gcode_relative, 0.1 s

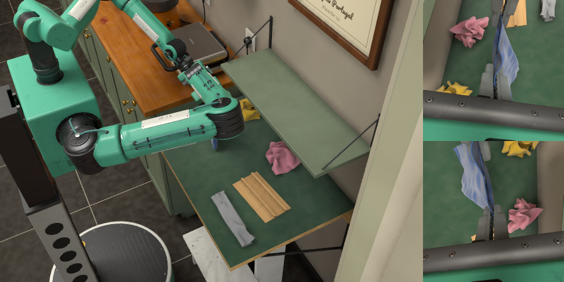R 596 -6 270, 38 14 -91, 92 0 39, 3. L 598 82 260, 28 -67 -68, -92 0 -38, 3. Base. Camera 25 -1251 1504, 28 63 -72, 89 -45 -5

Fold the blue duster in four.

T1 G91 G1 X1.9 Y-0.3 Z-1.3 A0.3 B-2.2 C-0.5 S3.4
T2 G91 G1 X1.1 Y-1.3 Z-2.2 A-0.4 B-2.3 C-0.2 S0.0
